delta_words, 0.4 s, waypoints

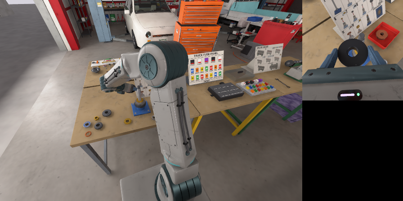R -141 464 604, 28 65 71, 93 0 -37, 76. Camera 723, 0 69 72, 100 0 0

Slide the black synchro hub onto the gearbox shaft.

R right 50 up 14 away 44 tipaway 1 cw 3 close 10
